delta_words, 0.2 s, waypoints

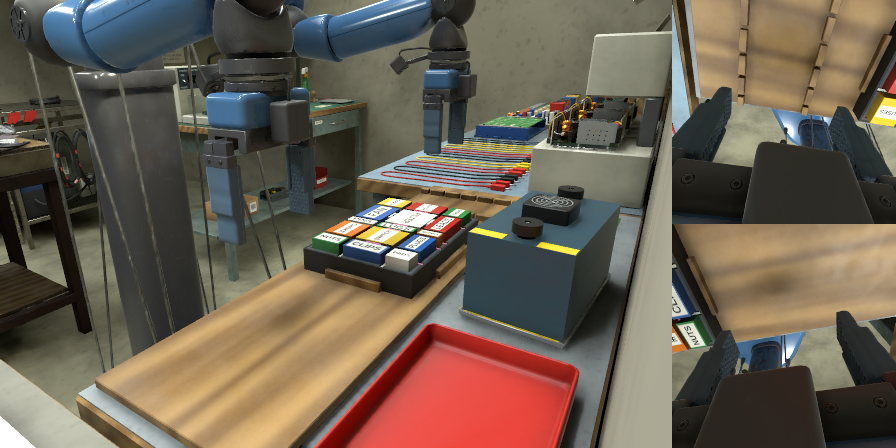R -72 152 455, 0 100 0, -57 0 -82, 94. L 190 150 835, 0 100 0, -57 0 -82, 94. Base. Camera 281, -1 34 94, 100 3 0

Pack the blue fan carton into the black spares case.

done
